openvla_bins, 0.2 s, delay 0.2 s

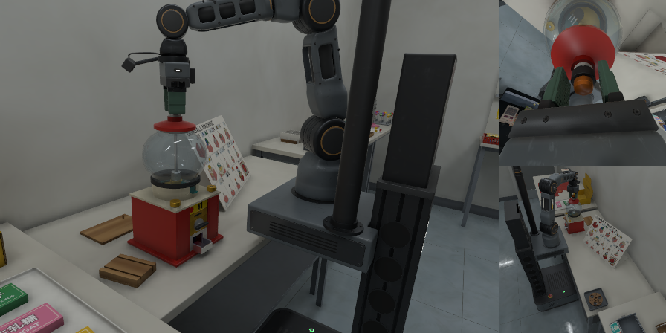R -182 -144 787, -5 96 29, -39 -28 88, 44. Base. Camera 464, 5 -96 -29

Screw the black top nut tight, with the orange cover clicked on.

128 128 128 131 51 104 118 128 128 128
